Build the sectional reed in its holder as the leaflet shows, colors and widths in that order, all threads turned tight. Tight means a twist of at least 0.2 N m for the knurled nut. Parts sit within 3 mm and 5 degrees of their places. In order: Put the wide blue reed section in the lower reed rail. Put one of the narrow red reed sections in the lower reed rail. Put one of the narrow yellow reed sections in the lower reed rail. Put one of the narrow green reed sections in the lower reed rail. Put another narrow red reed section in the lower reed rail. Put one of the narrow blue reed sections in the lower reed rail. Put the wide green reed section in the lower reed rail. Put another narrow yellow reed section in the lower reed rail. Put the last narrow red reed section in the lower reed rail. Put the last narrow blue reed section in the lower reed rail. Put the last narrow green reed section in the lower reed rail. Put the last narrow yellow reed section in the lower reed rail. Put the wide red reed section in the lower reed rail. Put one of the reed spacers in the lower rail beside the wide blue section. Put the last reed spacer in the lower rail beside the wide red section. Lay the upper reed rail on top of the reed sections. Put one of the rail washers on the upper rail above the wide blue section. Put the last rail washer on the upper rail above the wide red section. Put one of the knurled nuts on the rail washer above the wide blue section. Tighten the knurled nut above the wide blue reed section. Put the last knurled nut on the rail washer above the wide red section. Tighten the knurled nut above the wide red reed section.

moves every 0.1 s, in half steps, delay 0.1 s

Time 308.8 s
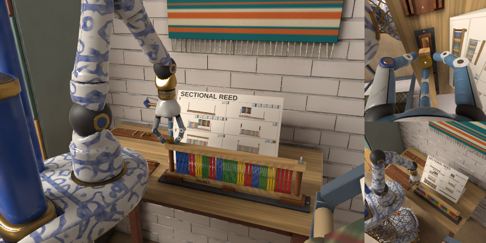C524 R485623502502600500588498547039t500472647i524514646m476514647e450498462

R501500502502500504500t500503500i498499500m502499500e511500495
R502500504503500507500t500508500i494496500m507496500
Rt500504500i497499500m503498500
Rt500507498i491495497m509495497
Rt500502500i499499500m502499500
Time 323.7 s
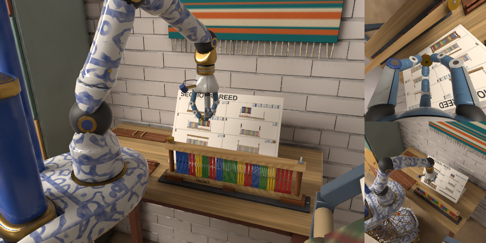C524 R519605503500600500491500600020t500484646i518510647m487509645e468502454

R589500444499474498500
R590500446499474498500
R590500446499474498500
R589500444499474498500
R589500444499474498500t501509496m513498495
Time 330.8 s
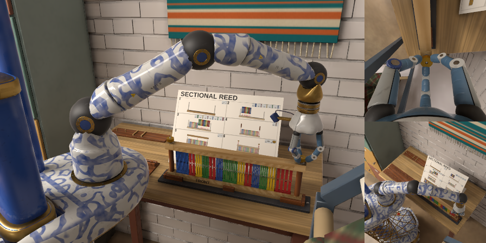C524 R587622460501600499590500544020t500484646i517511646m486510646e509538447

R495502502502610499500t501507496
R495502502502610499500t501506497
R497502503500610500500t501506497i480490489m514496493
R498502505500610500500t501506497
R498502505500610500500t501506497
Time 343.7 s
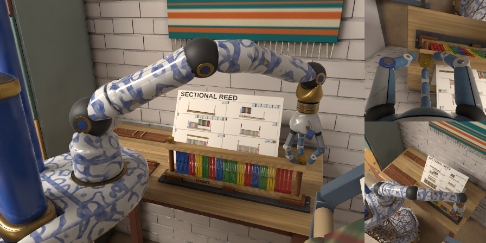C524 R587622461501600499426501568040t500472646i524514646m476514646e510541438

R498500501498500501500t500503500i498499500m502499500
R498502501t500508500i493496500m507496500
Rt500504500i497498500m503498500
R500500500t500504499i494497498m506496498
Rt500502500i498499500m501499500
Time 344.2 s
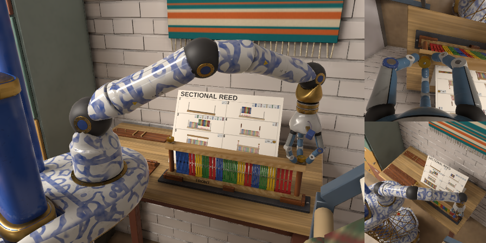C524 R587623461501600499426502567030t500478647i520511647m480512647e510541439

Rt500504500i496498500m503498500
Rm499501501
R500500500500502500500t500499500i496498500
R500500500500506500500t500503499i498499499m504498499
R500500500500512500500t500505498i496497498m507496497
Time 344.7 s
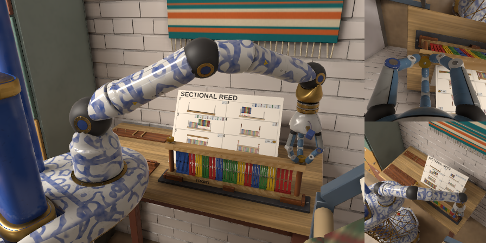C524 R587623461501600499427502568025t500479647i516509646m481511647e510541439

R500500500500526500500
R498498501502544499500t500506498i495497497m506496497
R498498501502572499500t500507497i493497496m507495496
R498500501500598500500i492497496m507494496
R498498501500608500500t500508497i491497496m509493496
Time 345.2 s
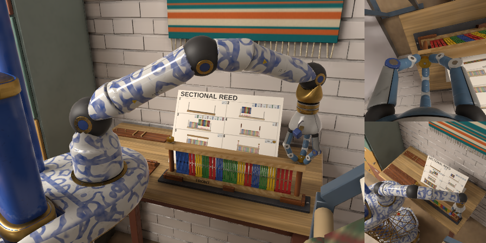C524 R587623461501600499465501594022t500481646i516508645m483511646e510540440

R500498500499612498500t500509496i490496495m510493495
R500498500499612498500t500510495i489495494m512492494e498496514
R500498500499610498500
R499500498500610500500i489494495
R497498499502612499500t500509496
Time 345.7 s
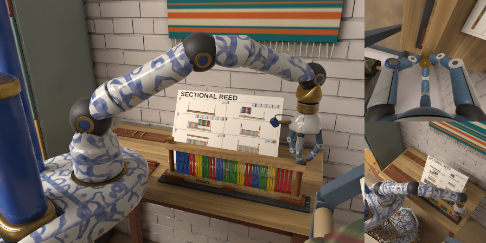C524 R587623461501600499565500576021t500482646i515509645m483510646e509539445

R498498501501610497500
R498498501499610498500
R500500500500610500500
R500500500500610500500
R497498499499610498500
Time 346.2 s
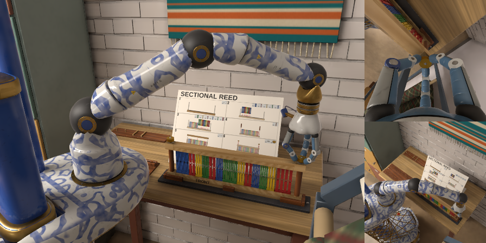C524 R587623461501600499598499481021t500482646i516509646m484511646e509538451

R497500499499612498500
R498500501499610498500
R498500501499610498500
R498500501499612498500
R497500499500612500500i487494493m510490494e499502513
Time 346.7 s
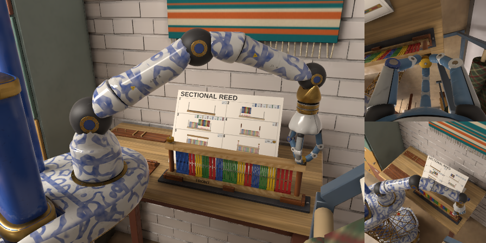C524 R587623461501600499531499405021t500482645i516509646m484511646e508538457

R497500499500610500500
R497500499499610498500
R496500502499610498500
R498500501500606500500
R498500501500590500500
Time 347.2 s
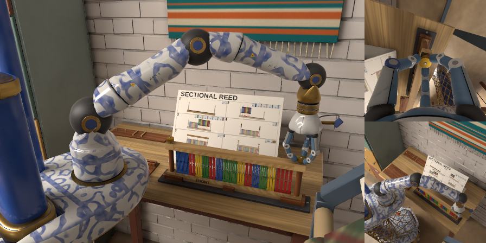C524 R587623461501600499432500427021t500481646i516508646m484509646e508539462

R496500502500568500500i488495494m510493494
R498500501500538500500
hold
hold
Rt500507497i491496496m508495496
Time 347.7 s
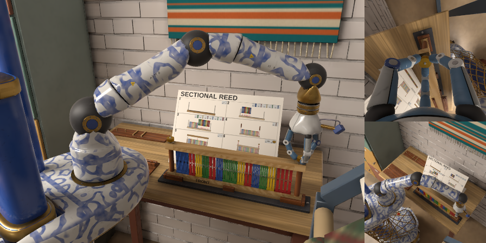C524 R587623461501600499408501462021t500481646i516508645m484509646e508540465

R497500499498496501500t500503499i497499499m503498499
R497500499500494500500t500499500i501500500m499500500
R498500501500490500500t500499500i501501500m499501500
R498500501500478500500t500499500i502501500m498501500
R498500501500466500500t500498500i502502500m498501500
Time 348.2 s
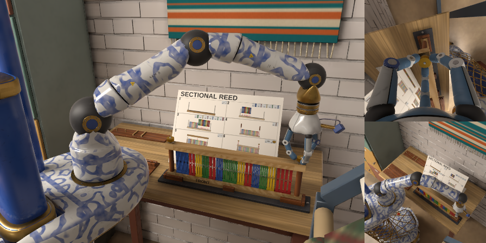C524 R587623461501600499410500455025t500479646i517509646m482510646e508540465

R500500500501448502500t500494500i505504500m495503500
R500500500501428502500i506504500m495503500
R499500498500408500500
R500498500500392500500i503502501m497502501
R500498500499386503500t500499500
